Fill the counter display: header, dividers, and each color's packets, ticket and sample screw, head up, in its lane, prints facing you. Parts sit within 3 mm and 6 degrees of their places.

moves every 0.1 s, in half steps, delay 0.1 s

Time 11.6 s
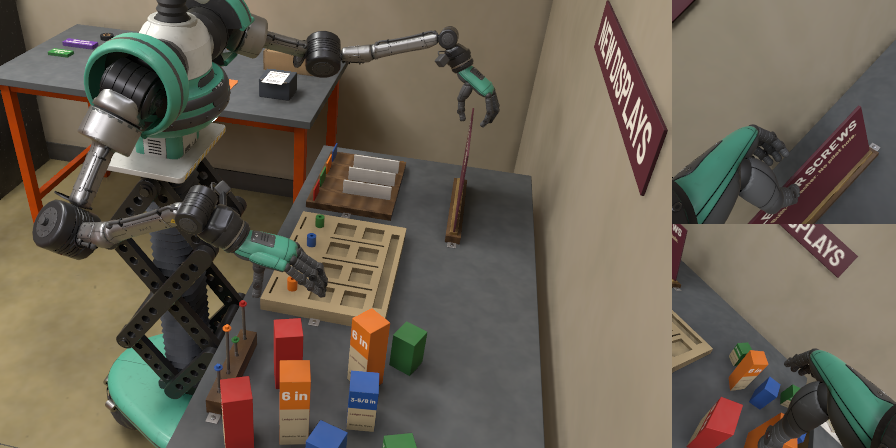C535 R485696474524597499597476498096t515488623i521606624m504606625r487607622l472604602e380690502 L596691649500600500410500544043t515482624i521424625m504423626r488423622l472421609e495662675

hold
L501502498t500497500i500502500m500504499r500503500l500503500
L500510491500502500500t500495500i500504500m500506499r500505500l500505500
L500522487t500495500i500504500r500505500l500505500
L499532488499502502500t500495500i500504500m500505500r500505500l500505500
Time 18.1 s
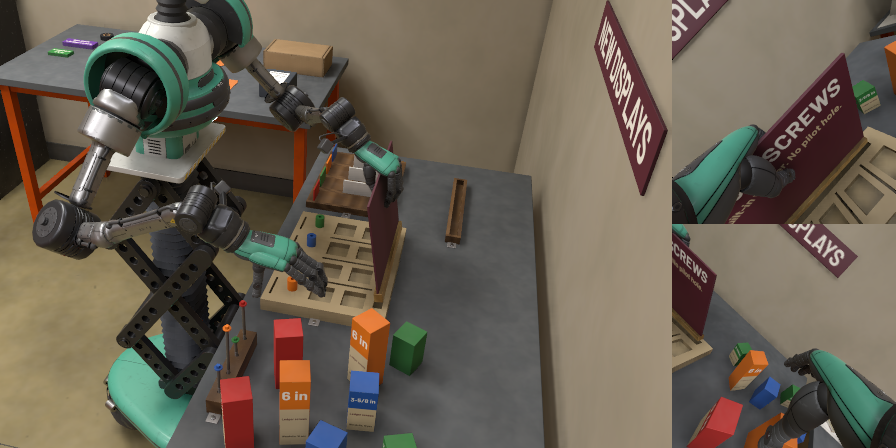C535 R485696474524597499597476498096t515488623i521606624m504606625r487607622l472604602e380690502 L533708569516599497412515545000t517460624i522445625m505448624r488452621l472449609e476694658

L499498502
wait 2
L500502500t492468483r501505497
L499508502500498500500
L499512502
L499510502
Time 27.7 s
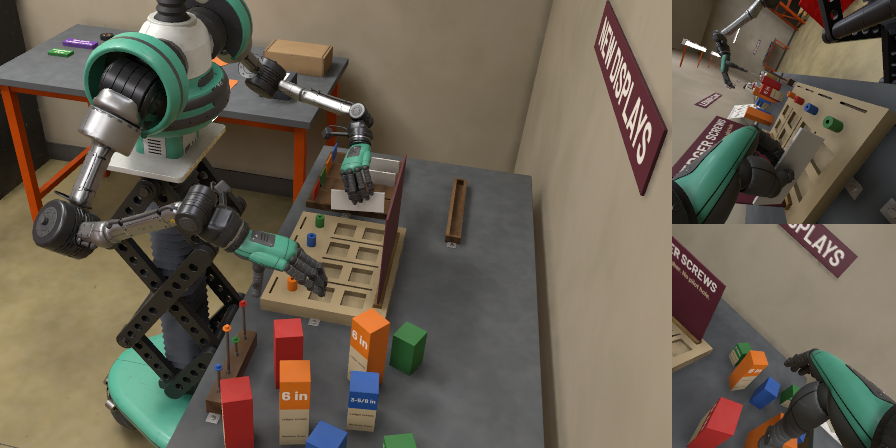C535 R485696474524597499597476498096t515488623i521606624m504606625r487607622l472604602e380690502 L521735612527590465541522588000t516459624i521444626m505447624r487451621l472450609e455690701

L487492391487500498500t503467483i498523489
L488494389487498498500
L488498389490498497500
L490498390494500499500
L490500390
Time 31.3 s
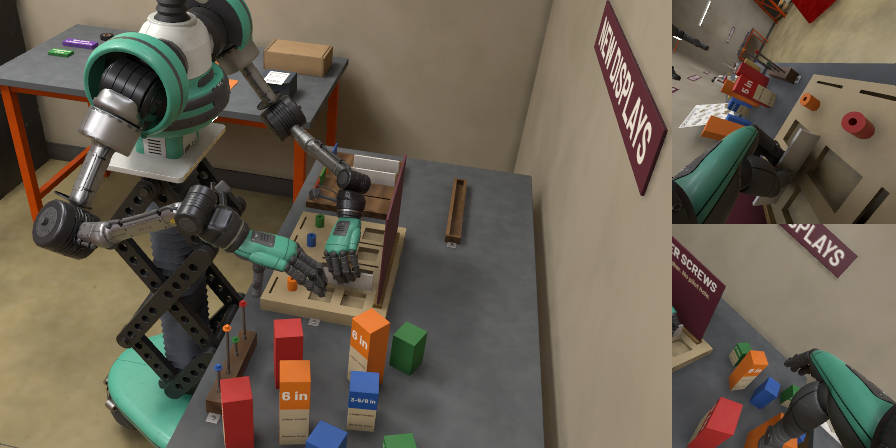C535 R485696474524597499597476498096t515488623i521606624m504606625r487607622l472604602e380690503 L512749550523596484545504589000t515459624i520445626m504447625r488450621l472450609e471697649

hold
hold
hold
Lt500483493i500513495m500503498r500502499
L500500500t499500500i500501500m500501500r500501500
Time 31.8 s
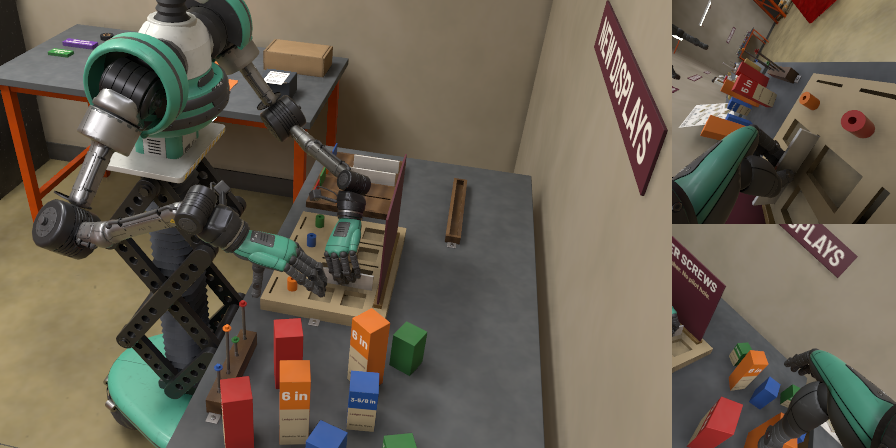C535 R485696474525597499597475498096t515488623i521606624m504606625r487607622l472604602e380690503 L512749550523596483545505589000t515459624i520445626m504447625r488450621l472450609e471697649

Lt500501500i500499500m500499500r500499500l500499500
Lt500501500i499498500m500498500r500498500l500498500
Lt500501500m500497500r500497500l500497500
Lt500502500i500498500m500497500r500497500l500496500
Lt500509499i500491499m500492500r500489500l500489500
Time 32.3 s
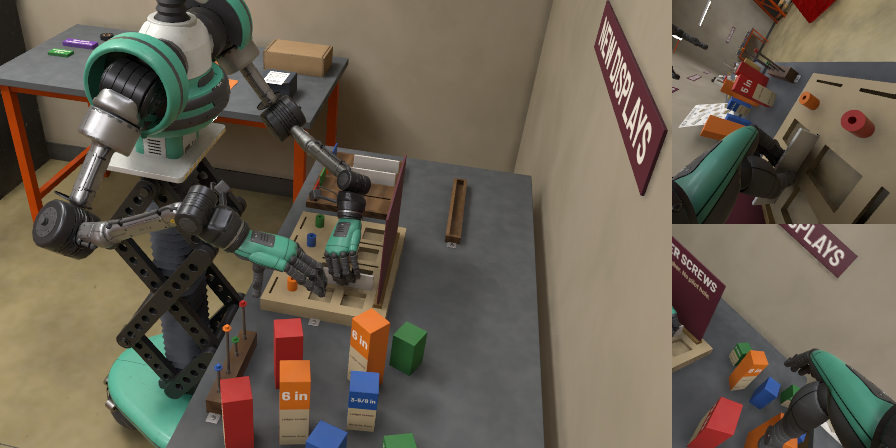C535 R485696474524597499597476498096t515488623i521606624m504606625r487607622l472604602e380690503 L512750550523596484545504589004t515462625i520442626m504444625r488448621l472447609e471697649

L500486500t500512500i501489499m500488500r500484500l500485500
L500468500i501491499l500488500
L504446511i501496500l501492500
L509428527l500495500
L516430553l500497500
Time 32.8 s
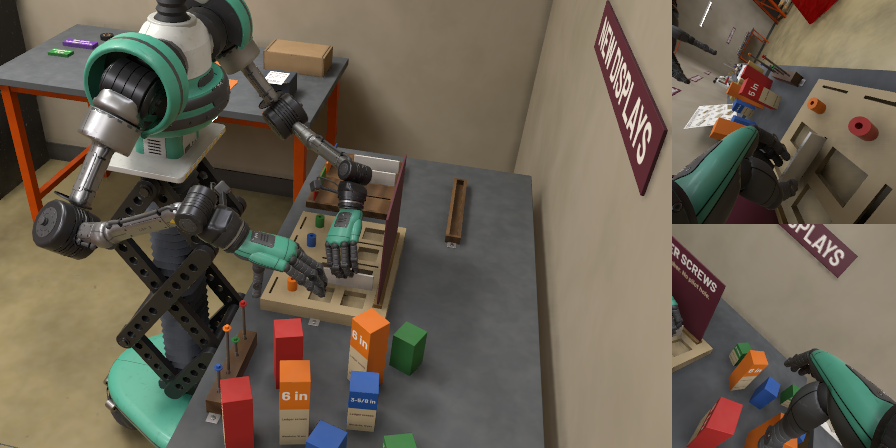C535 R485696474524597499597476498096t515488623i521606624m504606625r487607622l472604602e380690503 L513741552523596484546504589028t515474625i521431625m504432625r488432621l472431610e472697651

L524446579i500501500
L525464595
L528474601
L527480603
L527484603
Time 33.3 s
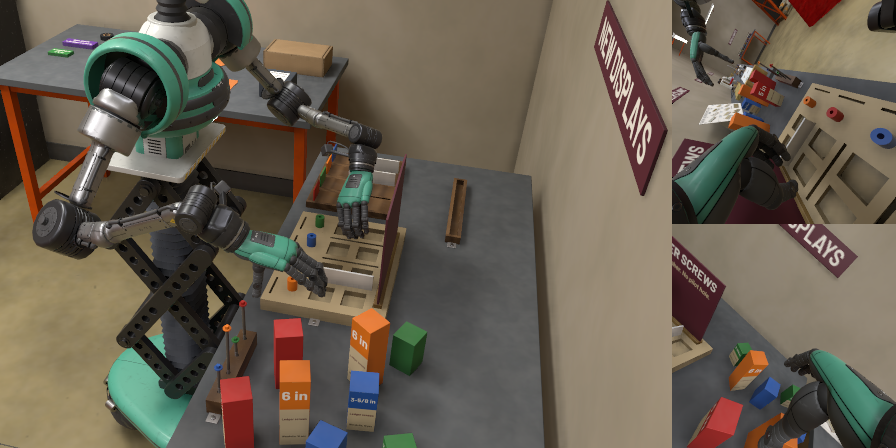C535 R485696474525597499597475498096t515488623i521606624m504606625r487607622l472604602e380690503 L519730574523596483545504589028t515475625i521432625m504432625r488431621l472429609e474695667

L527486603
L526490605500498500500
L526490606
L522492605
L520494604498498499500
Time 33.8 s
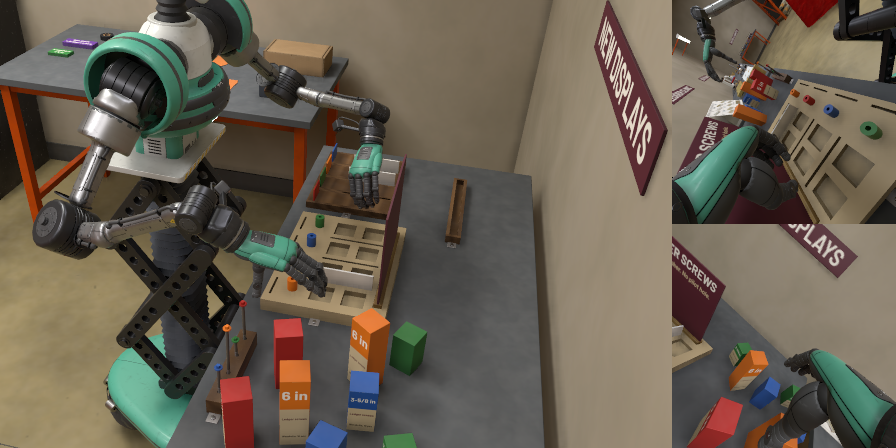C535 R485696474525597499597475498096t515488623i521606624m504606625r487607622l472604602e380690503 L526726602524596483545505589028t515475625i521432625m504432625r488431621l472429609e470691686

L519496605
L517496606
L515498605500498500500
L512500606
L512502606
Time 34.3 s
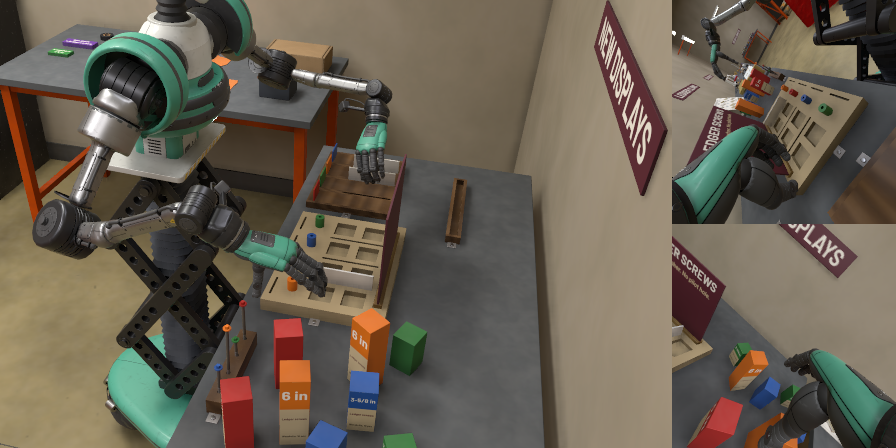C535 R485696474525597499597475498096t515488623i521606624m504606625r487607622l472604602e380690503 L531726630525595482543506590028t515475625i521432625m504432625r488431621l472429609e463684702

L510504605500500500500
L508506606499498497500
L508510606
L508516606
L507528599
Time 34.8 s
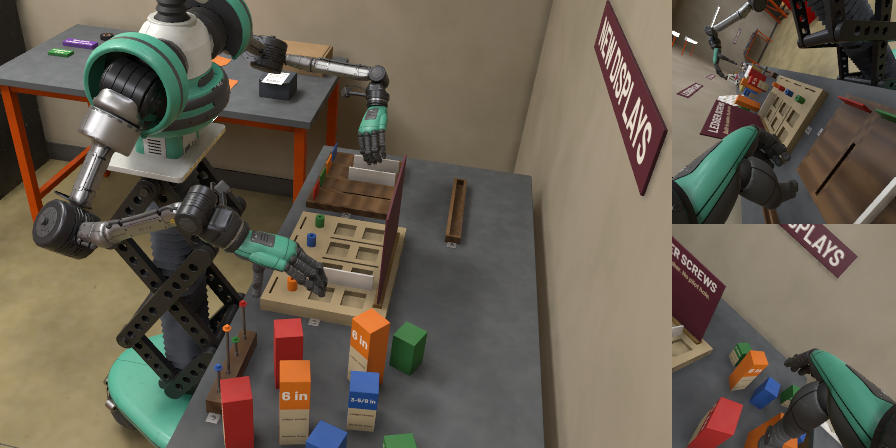C535 R485696474525597499597475498096t515488623i521606624m504606625r487607622l472604602e380690503 L533727659526595481543506590028t515475625i521432625m504432625r488431621l472429609e456677712

L505542589
L505550563
L503550530
L500534509
L499514502
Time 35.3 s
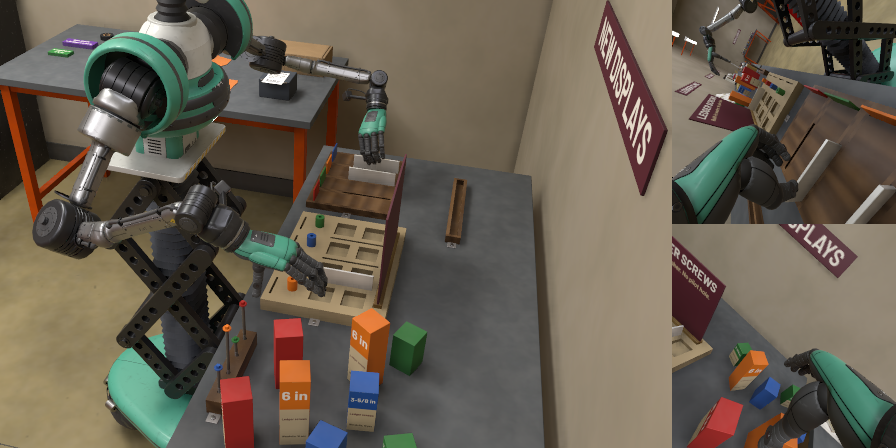C535 R485696474524597499597476498096t515488623i521606624m504606625r487607622l472604602e380690503 L535739676526595481543506590028t515475625i521432625m504432625r488431621l472429609e455678712

hold
hold
L501510498t500498500i500501500l500502500
L502520496t500494500i500505500m500504500r500504500l500505500
L500526496i500505500l500505500
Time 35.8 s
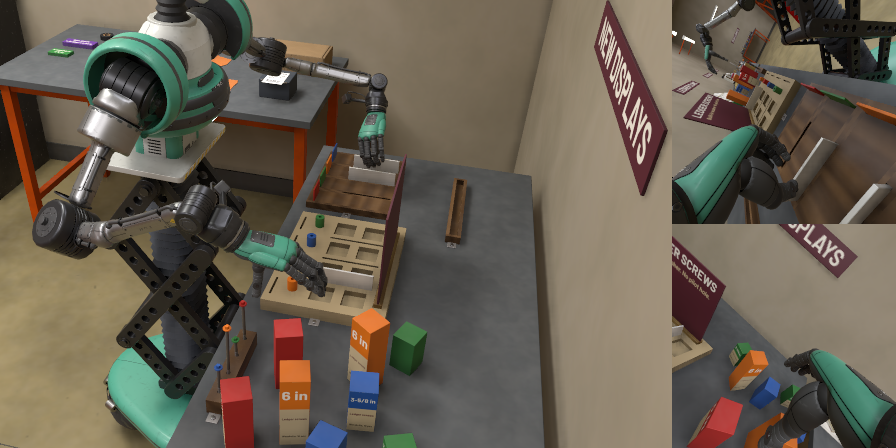C535 R485696474525597499597475498096t515488623i521606624m504606625r487607622l472604602e380690503 L535741676526595482543506590027t515474625i521433625m504432625r488431621l472430610e456679711

L499526497t500495500i500505500m500504500r500504500l500506500
L500528500t500495500i500506500m500504500r500504500l500506500
L500528500t500495500i500505500m500504500r500504500l500506500
L500528500t500495500i500506500m500504500r500504500l501506500
L500526500t500495500i500506500m500505500r500504500l501506500
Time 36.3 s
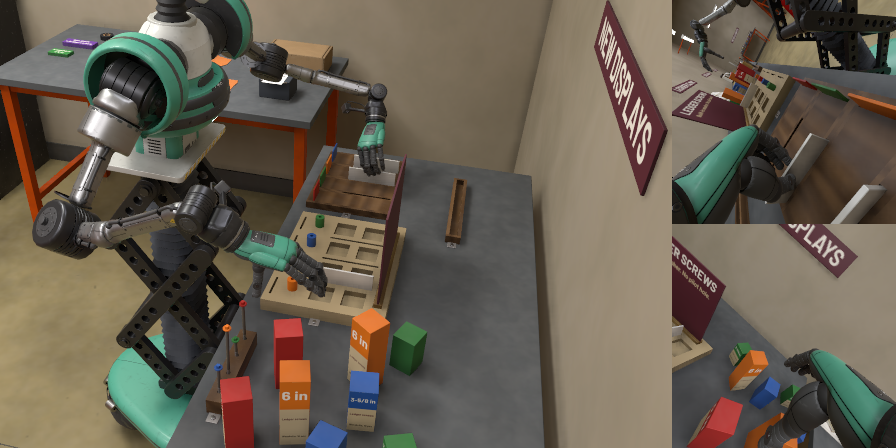C535 R485696474524597499597476498096t515488623i521606624m504606625r487607622l472604602e380690503 L535749675526595482543506590011t515465625i521441626m504439625r488438621l472440610e457682708

L500522500t500495500i500506500m500505500r500504500l500506500
L500516500i500505500m500505500r500504500l500505500
L500510500t500500499i500501499m500505500r500504500
Lm500505500r500504500
Lt500495499i500505499m500499500r500506500l500502500
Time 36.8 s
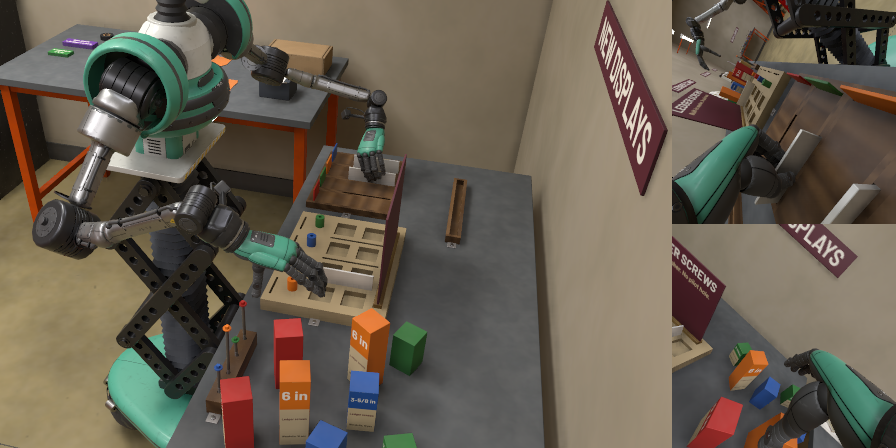C535 R485696474525597499597475498096t515488623i521606624m504606625r487607622l472604602e380690503 L535753675526595482543506590003t515463625i521445626m504446625r488444621l472447610e458683706

Lt501482495i499512497m500502499r500507500l500503500
L500496500t503469487i498519493m501505496r500506500
L500482500t505463480i498524488m501509495
L498462495497500501500i499525488r501506497
L493444470496500500500t505464481r502507497l500501500
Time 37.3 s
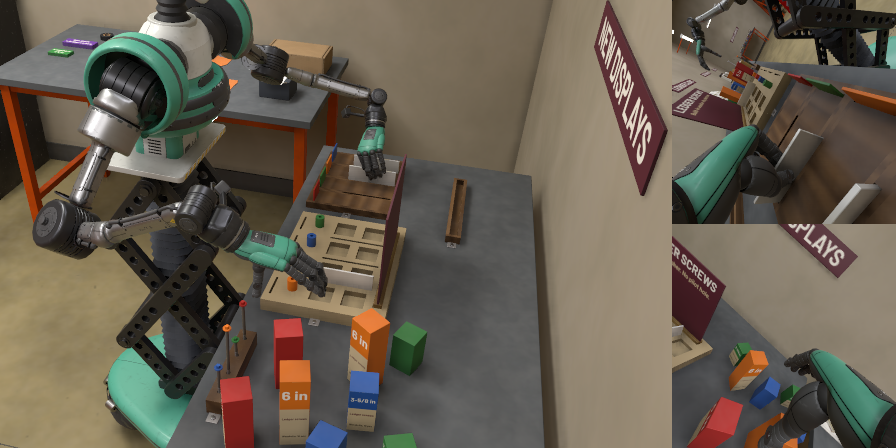C535 R485696474524597499597476498096t515488623i521606624m504606625r487607622l472604602e380690503 L535751675526595482542506590000t515460624i518445626m505447625r487450622l472450610e457683707

L485438439494500499500e480486522
L480450414489500499500t502465481r501506497e482494513
L477464402485498499500
L478476395482498500500
L478482395480500499500
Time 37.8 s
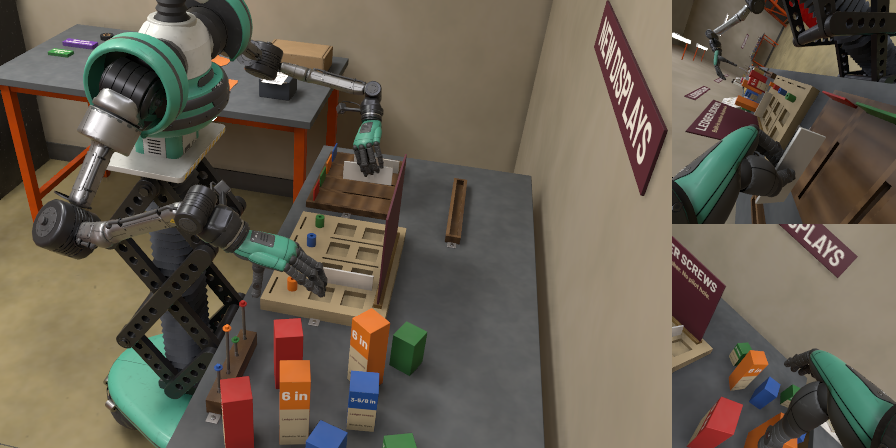C535 R485696474524597499597476498096t515488623i521606624m504606625r487607622l472604602e380690503 L529738652527592472542515590000t517460624i522445627m505447624r487451622l472451610e452683710

L478484395481500497500
L479486394483498498500
L482488393483498498500
L484488392483500498500
L487490391487500498500
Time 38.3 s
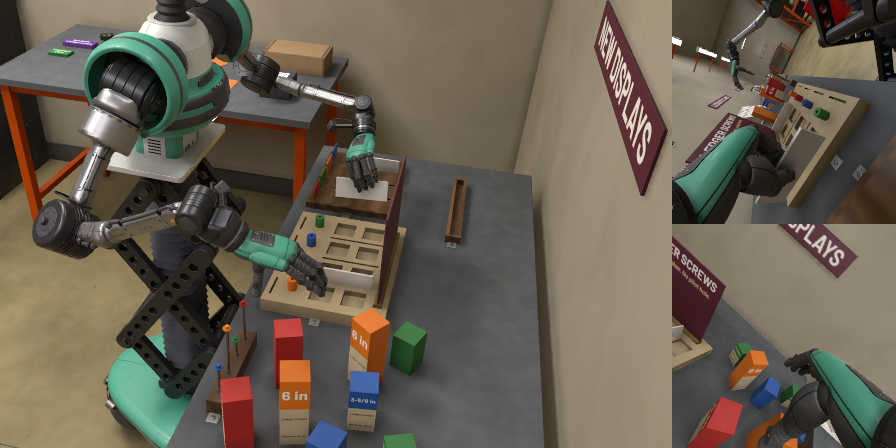C535 R485696474524597499597476498096t515488623i521606624m504606625r487607622l472604602e380690503 L525734626528587459541527587000t517460624i522445627m505447624r487451622l472451610e451689704

L487492391492500498500e518524460
L490492390t500465481r502506497
L491494391
L491498388
L491506391
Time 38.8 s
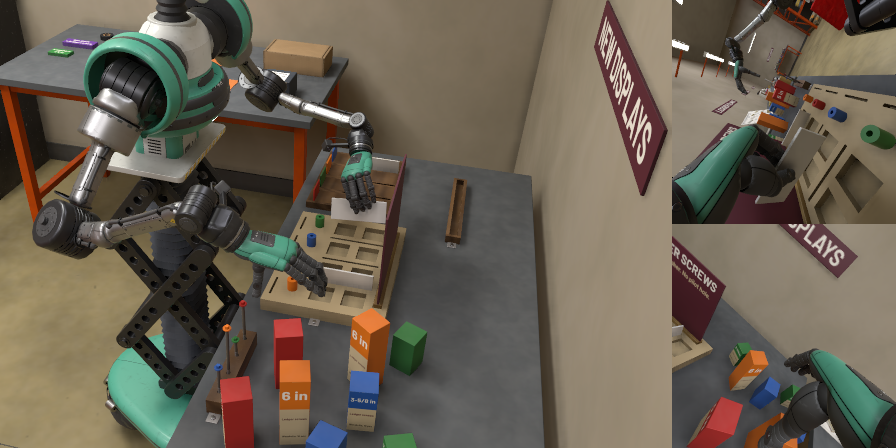C535 R485696474524597499597476498096t515488623i521606624m504606625r487607622l472604602e380690503 L521732593529585455542531585000t517460624i522445627m505447624r488451622l472451610e457698688

L491520397
L492534409
L493544441m500507497
L497546474
L497532496
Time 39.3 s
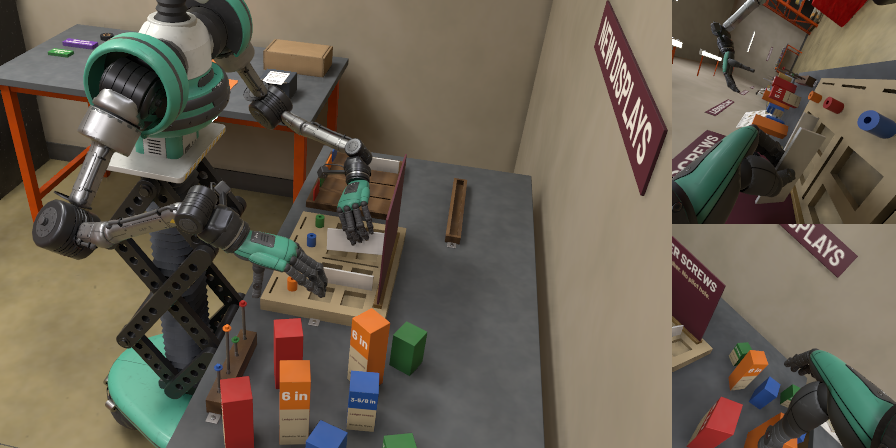C535 R485696474524597499597476498096t515488623i521606624m504606625r487607622l472604602e380690503 L520740574529585455542531585000t517460624i522445627m505447624r488451622l472451610e460701675

hold
L501500503
L502500501
Lt499465481r501507496
hold
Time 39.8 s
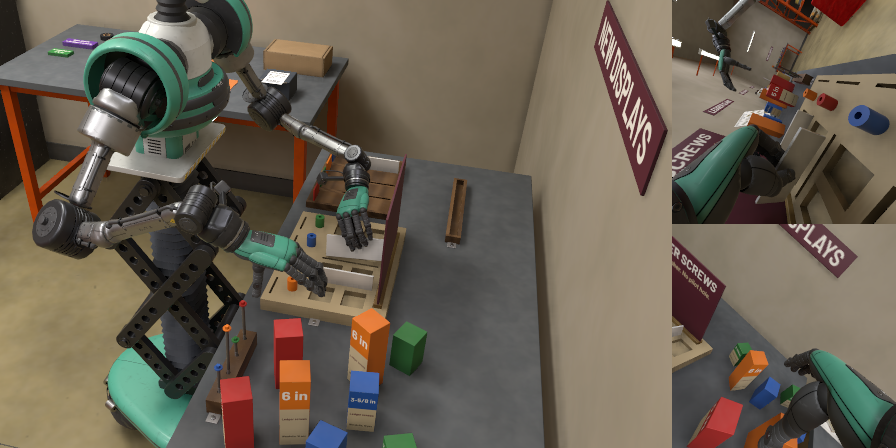C535 R485696474524597499597476498096t515488623i521606624m504606625r487607622l472604602e380690503 L520742574529585455542531585000t517460624i522445627m504448625r488451622l472451610e460702674

L502504501503500499500
L504508500504500497500
L503508499
L500510500
L497508501
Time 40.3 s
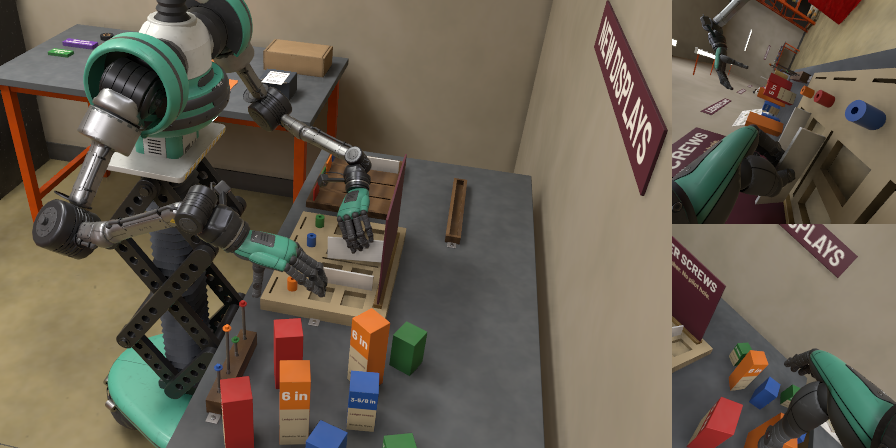C535 R485696474524597499597476498096t515488623i521606624m504606625r487607622l472604602e380690503 L520744574530585456542529586000t517460624i522445627m504448625r488451621l472451610e460702673

L494506504
L492502507
L491502509t498466482m500506497
L492502507501500498500
L493502501510500498500
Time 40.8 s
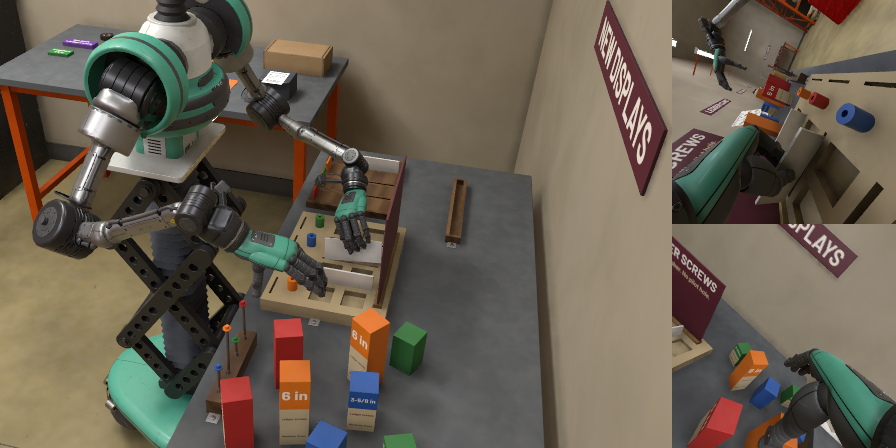C535 R485696474524597499597476498096t515488623i521606624m504606625r487607622l472604602e380690503 L519745575530585456542529586000t517460624i522445627m504448625r488451621l472451610e459702674

L493502492520500496500
L493502488525502495500
L495502487524502496500
L497502487523500498500
L497502487522500500500
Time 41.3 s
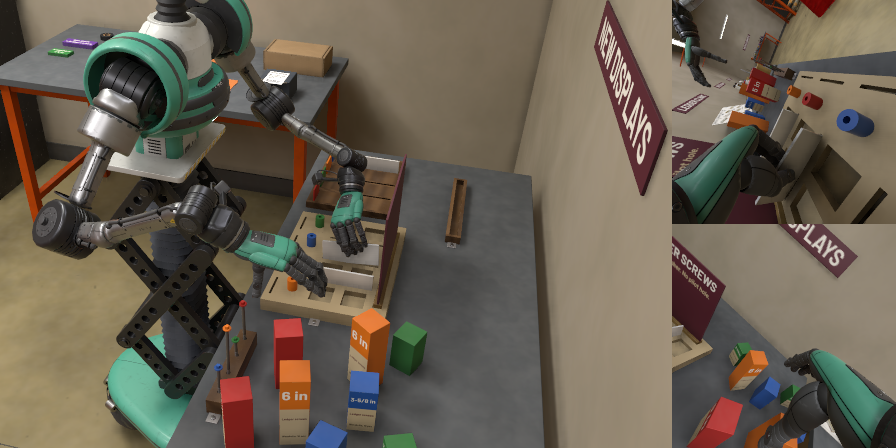C535 R485696474524597499597476498096t515488623i521606624m504606625r487607622l472604602e380690503 L517747573533590472543512589000t517460624i522445627m504448624r488452621l472451610e462701673

L498502490517500502500
L503506495510500507500
L504508497504500511500
L504508497501500507500
L504510500
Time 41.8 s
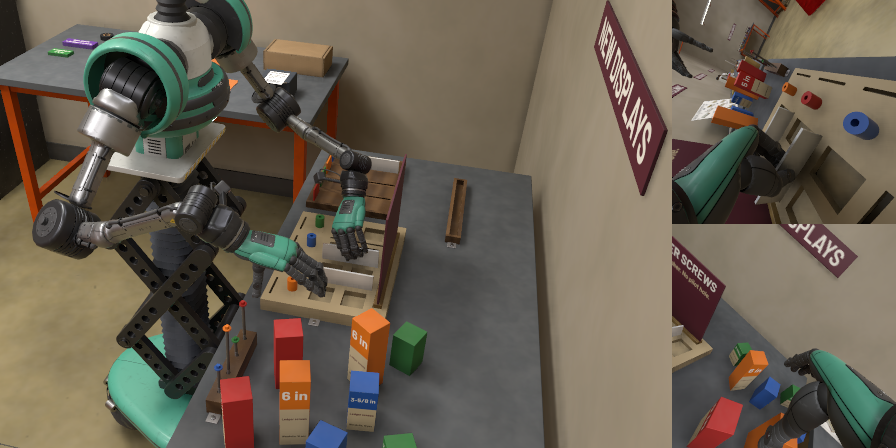C535 R485696474524597499597476498096t515488623i521606624m504606625r487607622l472604602e380690503 L517748572528594482543504590000t517460624i522445627m504448624r488452621l472451610e466700667

L502508501
L500504500
Lt497466482i497526488
hold
hold
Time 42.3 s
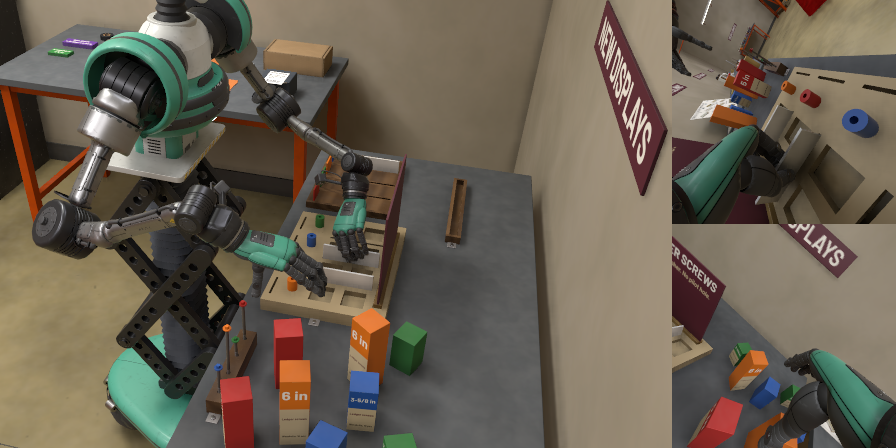C535 R485696474525597499597475498096t515488623i521606624m504606625r487607622l472604602e380690503 L517749572528594482543504590000t516460624i521445627m504448624r488451621l472451610e467700667

Lt498482493i499513495m500503499r501503498
L503500499t501500500i501500500m500501500r500501500
Lt501501500i501499500m500499500r500499500l500499500
Lt500501500i501498500m500498500r500498500l500498500
Lt499501500i500498500m500497500r500497500l500497500
Lt499502500i500497500m500497500r500497500l500496500
Lt499508499i500490499m500492500r500489500l500490500
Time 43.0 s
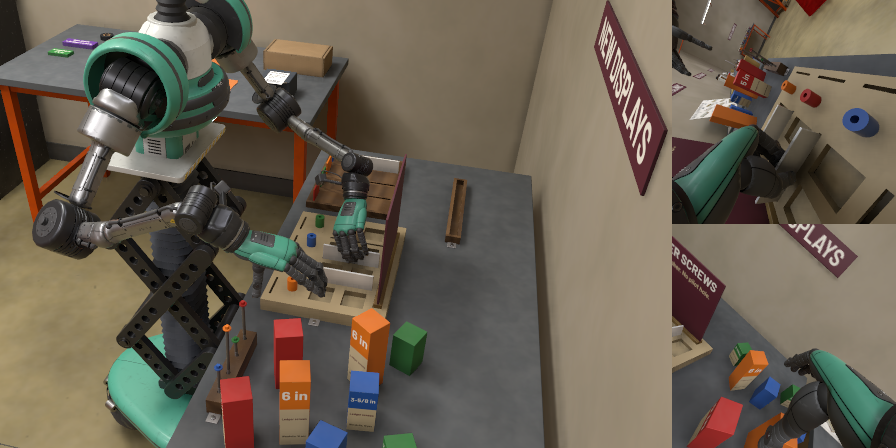C535 R485696474524597499597476498096t515488623i521606624m504606625r487607622l472604602e380690503 L518750572528594482543504590004t517463625i521442627m504445625r488449621l472449610e467700667

L500486500t499512499i500485499m500487500r500484501l500482500
L499466502i500491499r500487500
L503444517t499506500r500492500
L506430537l500496499
L513438564r500498500
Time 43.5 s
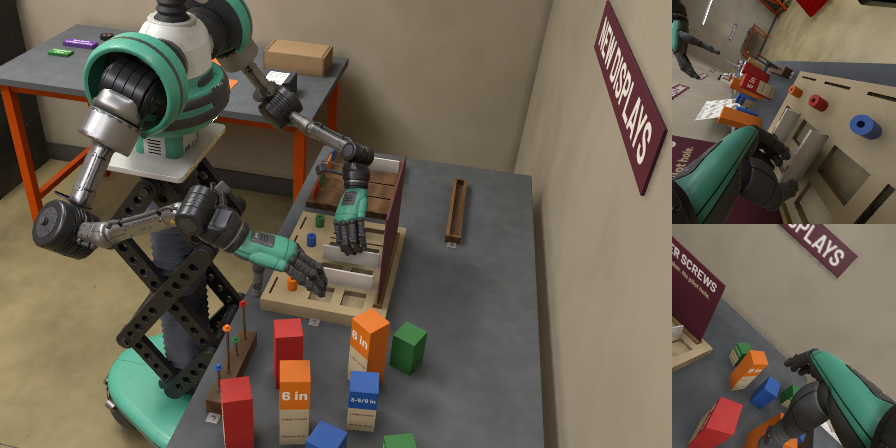C535 R485696474524597499597476498096t515488623i521606624m504606625r487607622l472604602e380690503 L518741574528594482543504590028t515475624i521431626m504432625r488432622l472430610e468699669

L517458591l500499500
L518478607
L519488610
L521494611
L521496611
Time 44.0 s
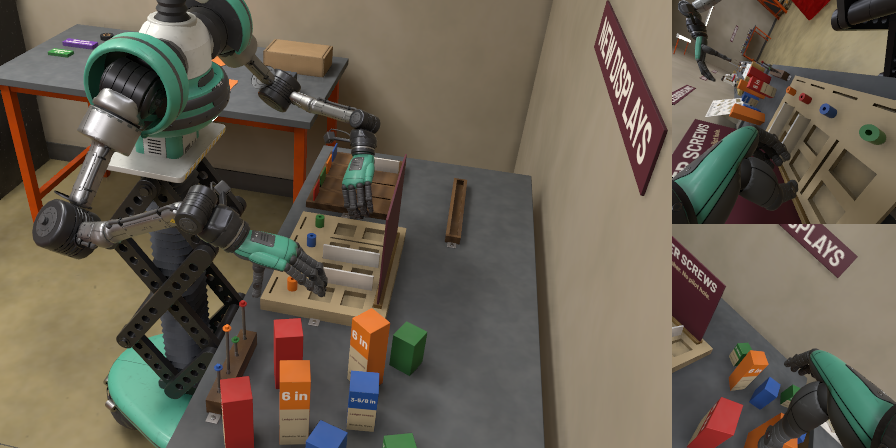C535 R485696474525597499597475498096t515488623i521606624m504606625r487607622l472604602e380690503 L523733599528594482543504590029t515475624i521431626m504432625r488431622l472429609e466694686

L519498610
L519498610
L519498610
L519498610
L519496610499500502500
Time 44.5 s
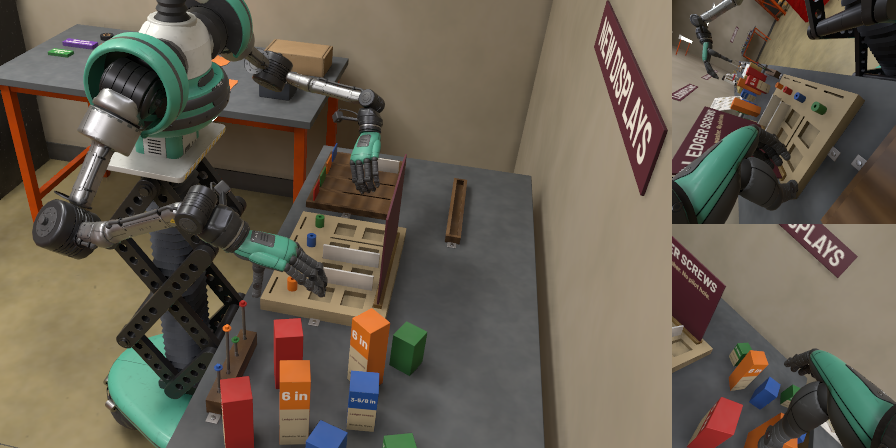C535 R485696474525597499597475498096t515488623i521606624m504606625r487607622l472604602e380690503 L528732629528594482543504590029t515475624i521431626m504432625r488431622l472429609e460686702

L519494610
L519494610
L517496609501498503500
L517494611
L517492611
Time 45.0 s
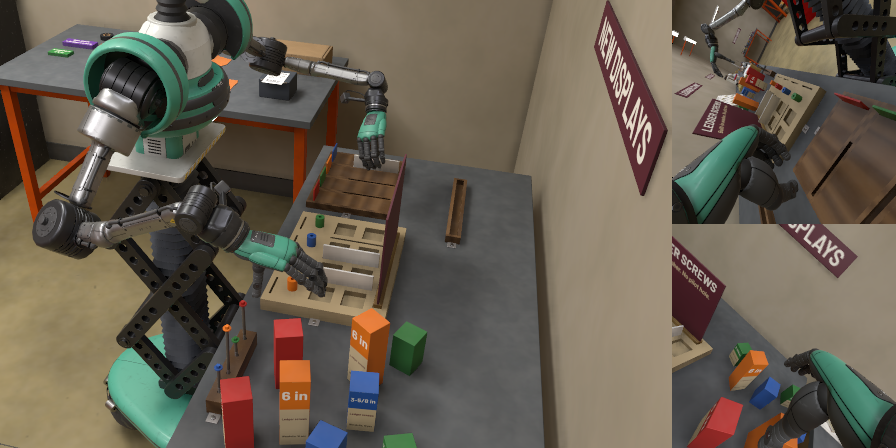C535 R485696474525597499597475498096t515488623i521606624m504606625r487607622l472604602e380690503 L533731659527595481542506590029t515475624i521431626m504432625r488431622l472429609e456678711

L517494611
L517498609
L517512606
L516528599
L509542572501500503500
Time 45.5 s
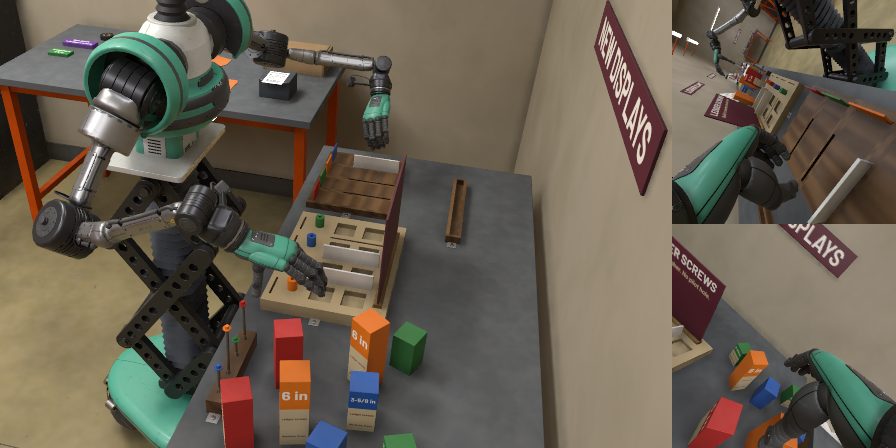C535 R485696474525597499597475498096t515488623i521606624m504606625r487607622l472604602e380690503 L538732688527595481542506590029t515475624i521431626m504432625r488431622l472429609e457674713

L505548536
L500538509
L500516500
hold
L500500500
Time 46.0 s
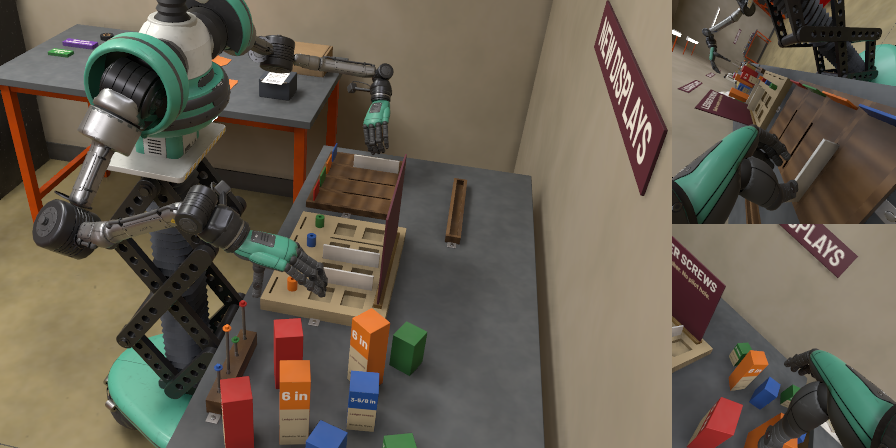C535 R485696474524597499597476498096t515488623i521606624m504606625r487607622l472604602e380690503 L539740695526595481542507590029t515475624i521431626m504432625r488431622l472429609e462676709

hold
Lt500499500i500503499r500501500l500501500
L501508498t500495500i500507499m500504500r500505500l500505500
L501518498i500506500
L501524498t500495500m500504500r500505500l500506500
L502526501t500496500i500504500m500504500r500505500l500506500
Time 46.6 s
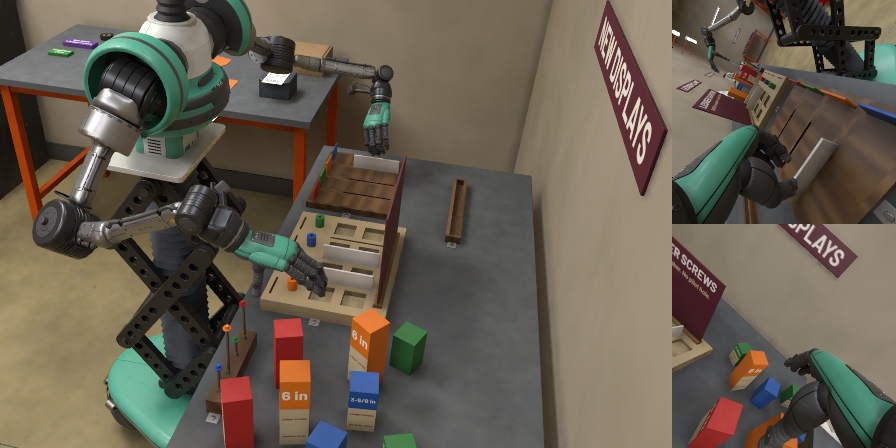C535 R485696474524597499597476498096t515488623i521606624m504606625r487607622l472604602e380690503 L539742695526595481542506590021t515471624i521436625m504434625r488435622l472433609e463676708

L500528500t500496500i500505500m500504500r500505500l500506500
L500528500t500496500i500505500m500504500r500505500l500506500
L500530500t500496500i500505500m500504500r500505500l500506500
L500528500t500496500i500506500m500504500r500505500l500506500
L500524500t500496500i500506500m500504500r500505500l501505500
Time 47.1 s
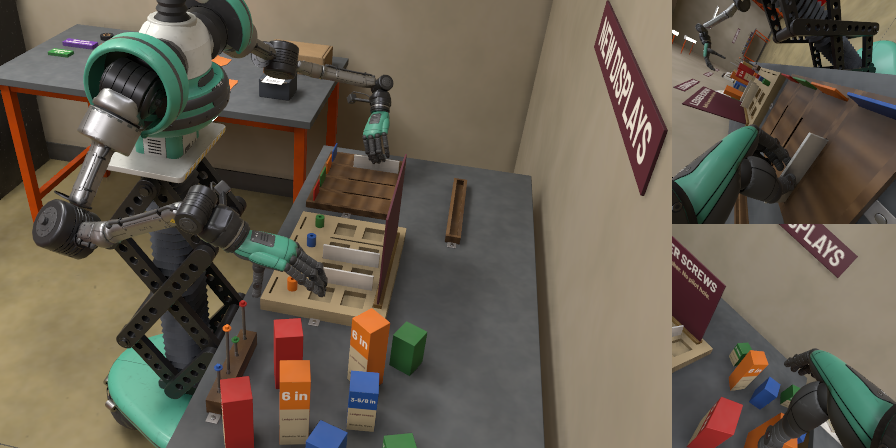C535 R485696474524597499597476498096t515488623i521606624m504606625r487607622l472604602e380690503 L539750695525595481542506590009t515466624i521443626m504440625r488442622l472442610e466679705

L500520500t500495500i500506500m500505500r500505500
L500512500t499500500i500501499m500505500
Li499500498m500505500
Lt500495499i499507498m501500500r500504500l500503500
Lt502479493i499514495m500502498r500505500l500504500
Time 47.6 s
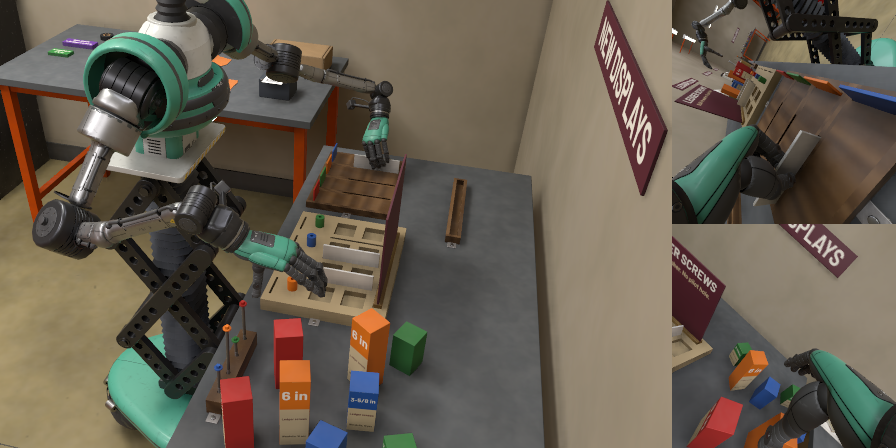C535 R485696474525597499597475498096t515488623i521606624m504606625r487607622l472604602e380690503 L539754695526595481542506590003t515465625i521445627m504447625r488448622l473447610e468679702

Lt504467485i498520492m500505496
L500486500t505463481i498524489m500508496r501506497
L500468500r501507496
L497448483t503464481i494525488
L491436455e455488540
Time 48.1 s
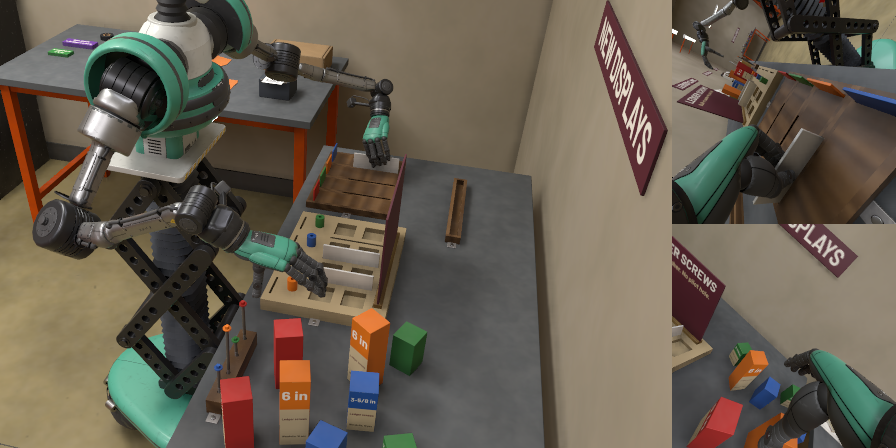C535 R485696474524597499597476498096t515488623i521606624m504606625r487607622l472604602e380690503 L540751695526595482542506590000t517461624i522446627m504449624r487452622l473451610e466679704

L483442427t503465481r502505498e452488539
L478458404498500499500e460496527
L478470395
L479478394
L483482394
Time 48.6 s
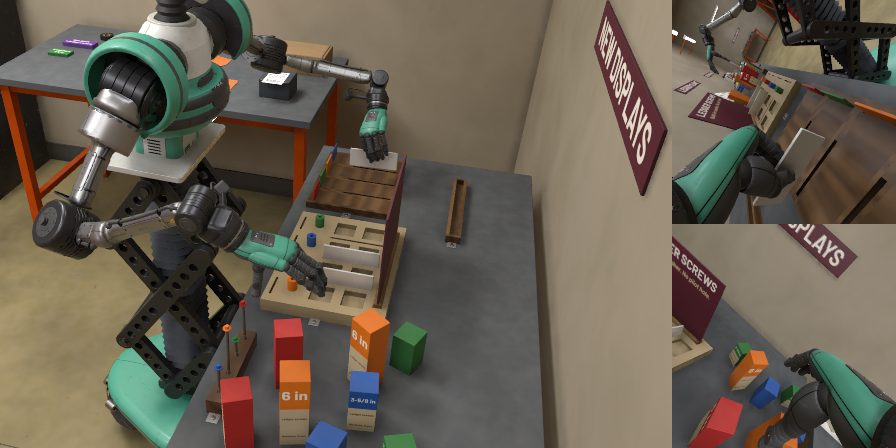C535 R485696474524597499597476498096t515488623i521606624m504606625r487607622l472604602e380690502 L534737672526595482542506590000t517461624i522446627m504449624r488452622l473451610e455678712

L484488392
L484488392
L485490390
L489490392494500499500
L488492394487500498500
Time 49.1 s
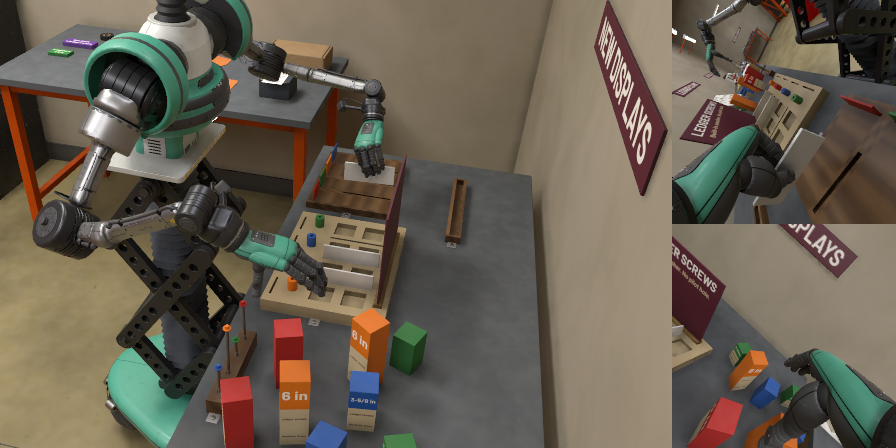C535 R485696474524597499597476498096t515488623i521606624m504606625r487607622l472604602e380690502 L530735646526595482542506591000t517461624i522446627m504449624r488452622l473451610e456682708

L488494394483500498500t501465481i497526488m501505497
L488494394480500499500
L490498395479498498500
L487504395477498497500e502532456
L488516398479498498500
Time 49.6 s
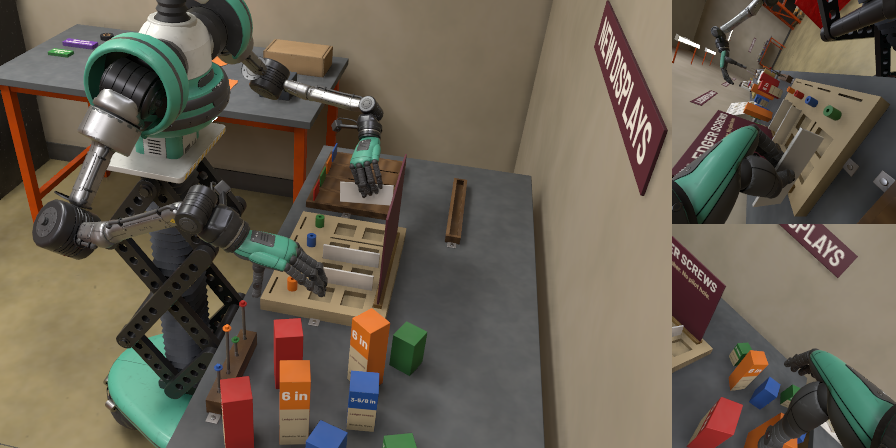C535 R485696474524597499597476498096t515488623i521606624m504606625r487607622l472604602e380690502 L527733617527591468542519589000t516461624i521446627m504449624r488453622l473451610e458691698

L489530405481500497500
L492540431486500497500
L494546466
L498534490
hold
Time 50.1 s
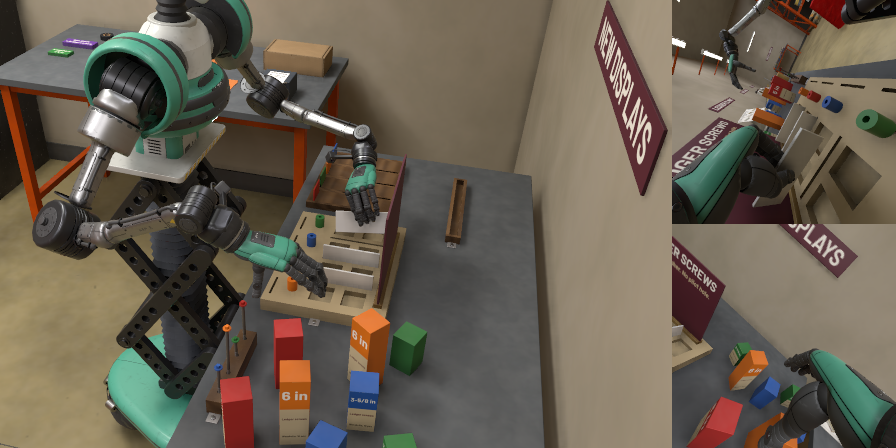C535 R485696474524597499597476498096t515488623i521606624m504606625r487607622l472604602e380690503 L525741596528585456541531586000t516461624i521446627m504449624r488453622l473451610e457699686

hold
hold
hold
L500502500504502502500
L500508500511506501500
L501510498513508500500
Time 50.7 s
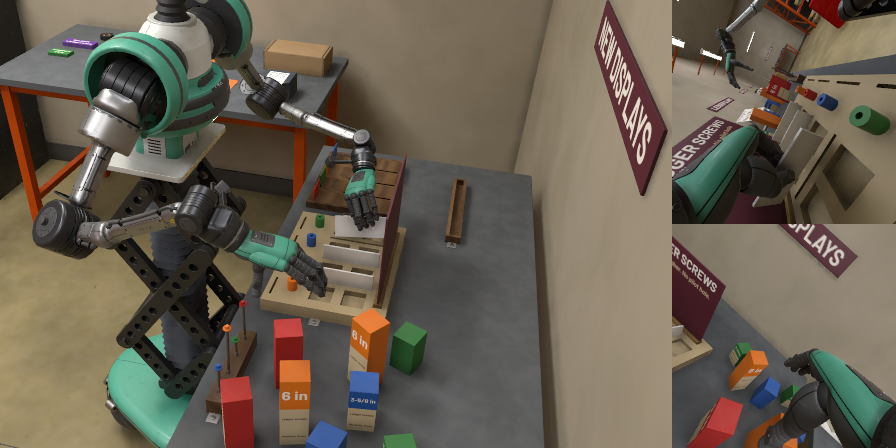C535 R485696474524597499597476498096t515488623i521606624m504606625r487607622l472604602e380690503 L525743596528586456542530586000t516461624i521446627m504449624r488453622l473451610e457699685

L501510498
L498508499t500465481m500504498
L496506504
L493504505
L492504507
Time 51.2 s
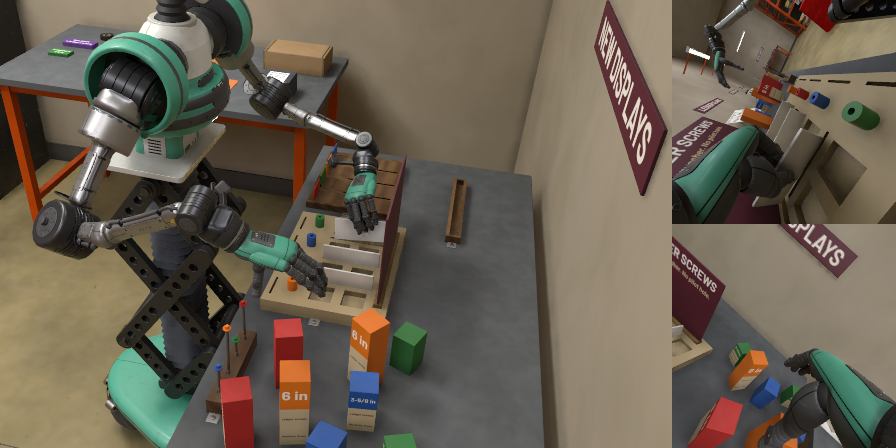C535 R485696474524597499597476498096t515488623i521606624m504606625r487607622l472604602e380690503 L524745596526588461545525586000t516461624i521446627m504448624r488453622l473451610e459699684

L490502506
L491502505504500500500
L493502496514500498500
L494502490522500495500
L495502488525500495500
